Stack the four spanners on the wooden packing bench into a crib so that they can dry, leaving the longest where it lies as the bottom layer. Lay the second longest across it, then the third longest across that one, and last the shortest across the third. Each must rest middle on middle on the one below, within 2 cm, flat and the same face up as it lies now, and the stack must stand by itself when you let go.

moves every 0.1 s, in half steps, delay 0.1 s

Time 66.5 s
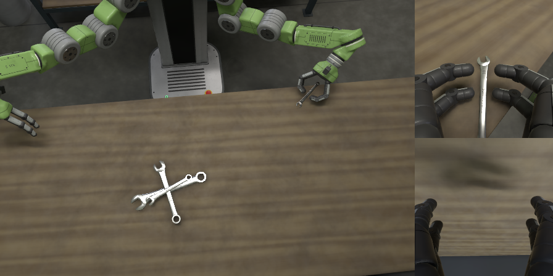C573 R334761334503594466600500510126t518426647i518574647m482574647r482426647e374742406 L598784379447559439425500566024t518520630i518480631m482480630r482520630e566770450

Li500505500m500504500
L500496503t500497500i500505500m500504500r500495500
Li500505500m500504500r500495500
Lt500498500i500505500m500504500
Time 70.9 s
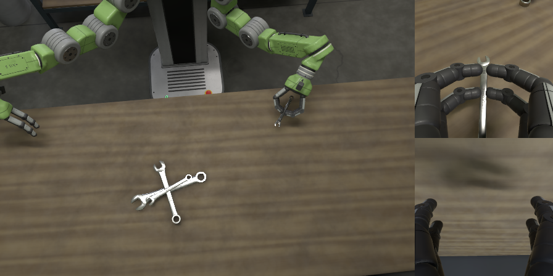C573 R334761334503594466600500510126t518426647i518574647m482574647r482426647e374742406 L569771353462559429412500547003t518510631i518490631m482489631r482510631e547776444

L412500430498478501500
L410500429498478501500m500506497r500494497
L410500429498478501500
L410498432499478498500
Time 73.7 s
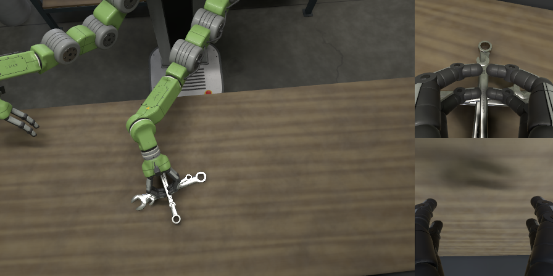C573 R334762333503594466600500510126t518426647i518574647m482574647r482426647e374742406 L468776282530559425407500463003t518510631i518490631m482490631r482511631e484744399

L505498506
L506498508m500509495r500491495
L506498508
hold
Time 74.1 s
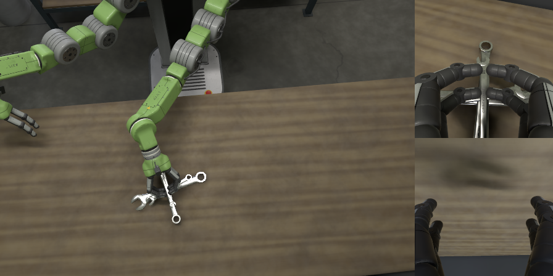C573 R334762333503594466600500510126t518426647i518574647m482574647r482426647e374742406 L468776283530559425407500463003t518510631i518490631m482490631r482511631e484745399

Lr500491494
hold
Lt500503500i500497500m500506495r500494494
L504502505
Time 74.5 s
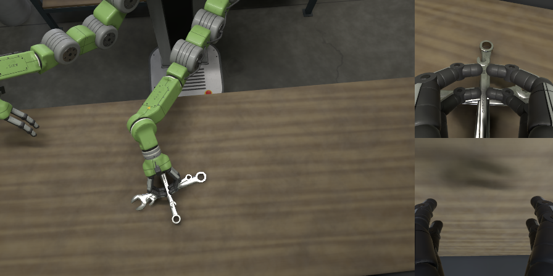C573 R334762333503594466600500510126t518426647i518574647m482574647r482426647e374742406 L468776283530559425407500463003t518510631i518490631m482490631r482511631e484745399

Re499498498 L504506505t500502500m500505495e497512497
L503510503r500494496
L501510504m500505496r500495497
L501506504
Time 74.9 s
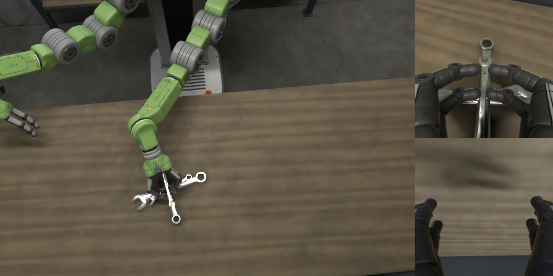C573 R334762333503594466600500510126t518426647i518574647m482574647r482426647e374742406 L468778282530559425407500463009t518513631i518488631m482489629r482511629e484748399

L502506506m500505497
Lr500496498
Lm500504498
Lr500497499
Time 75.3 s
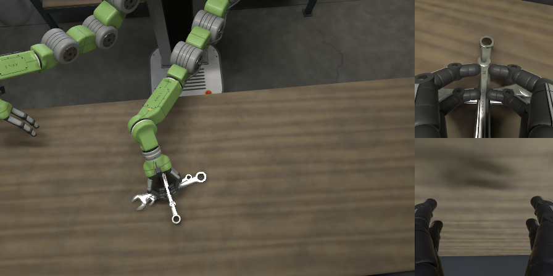C573 R334761333503594466600500510126t518426647i518574647m482574647r482426647e374742406 L468779283530559425407500463009t518512631i518488631m482489629r482511629e484748399

hold
Lm500503499r500497499
Lr500497499
Lr500498499
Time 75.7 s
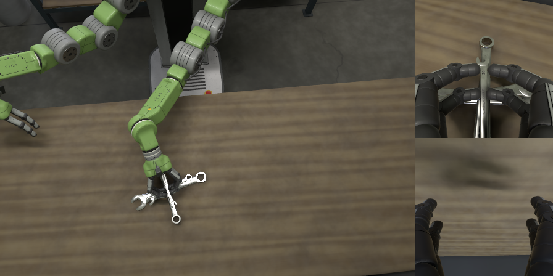C573 R334762333503594466600500510126t518426647i518574647m482574647r482426647e374742406 L468779283530559425407500463009t518512631i518488631m482489629r482511630e484748399

Lt500503500i500497500m500499500r500502500
Lm500498500
Li500497500m500496500r500503500
Lm500496501r500503501
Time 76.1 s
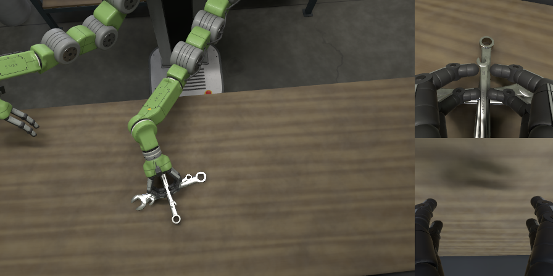C573 R334762333503594466600500510126t518426647i518574647m482574647r482426647e374742406 L468779283530559425407500463013t518515631i518485631m482488629r482512630e484748399

Lr500503501
Lm500498501
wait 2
L504492505t500504500i500496500m500495500r500505500
L502482506t500510501i500490500m500490500r500510500
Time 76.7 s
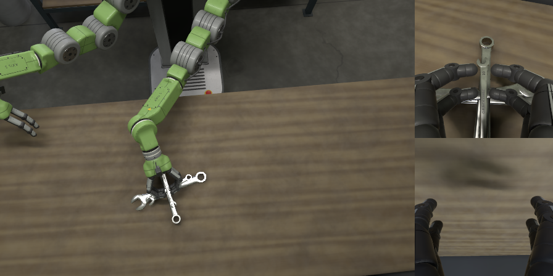C573 R334762333503594466600500510126t518426647i518574647m482574647r482426647e374742406 L468779283530559425407500463015t518516631i518484631m482485630r482515630e484748399

L501466507t500515500i500485500m500485500r500515500
L499454514t500516505i500482507m500482507r500518507
L493446529t500515510i500481514m500481514r500519514
L485448548t500513513i500489512m500489512r500511512
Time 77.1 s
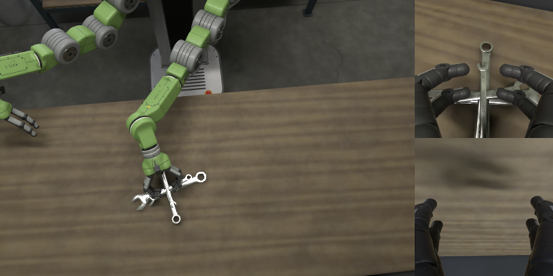C573 R334762333503594466600500510126t518426647i518574647m482574647r482426647e374742406 L468772284530559425407500463048t518532634i518468634m482468634r482532634e484746401

L478448570i500492508m500492508r500508508
L471452584
L469456588
L469458582
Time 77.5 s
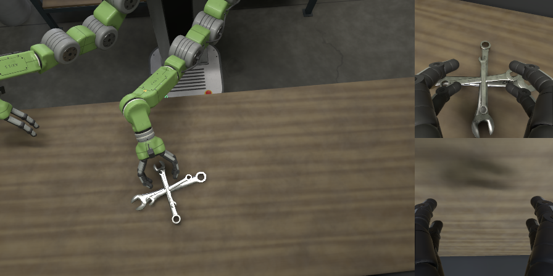C573 R334762333503594466600500510126t518426647i518574647m482574647r482426647e374742406 L463763296529558424407499464069t518542645i518457645m482457645r482543645e482750407

L475466570t500501500
L482472556
L489482540
L495486525
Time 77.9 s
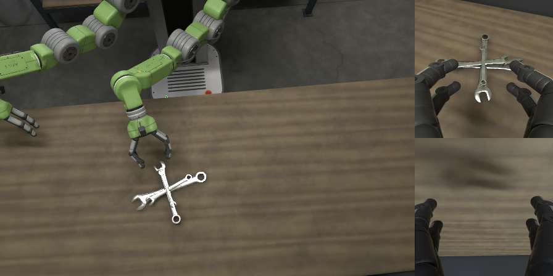C573 R334761334503594466600500510126t518426647i518574647m482574647r482426647e374742406 L458756310529558424407500464070t518543645i518457645m482457645r482543645e479753415

L497494513
hold
hold
hold
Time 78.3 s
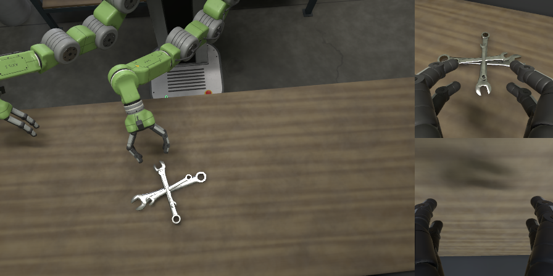C573 R334762333503594466600500510126t518426647i518574647m482574647r482426647e374742406 L456754313530559425407500463071t518543646i518457645m482457645r482543645e479752416

hold
hold
L501498502
hold
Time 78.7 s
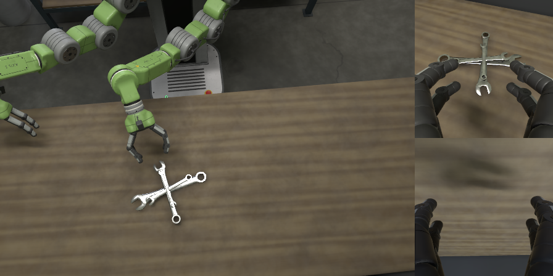C573 R334762333503594466600500510126t518426647i518574647m482574647r482426647e374742406 L456755313530559425407500463071t518543646i518457645m482457645r482543645e479752416

L501498502
hold
hold
hold
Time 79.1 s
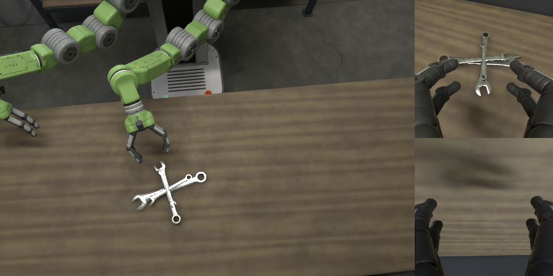C573 R334762333503594466600500510126t518426647i518574647m482574647r482426647e374742406 L456755313530559425407500463071t518543646i518457645m482457645r482543645e479752416

done
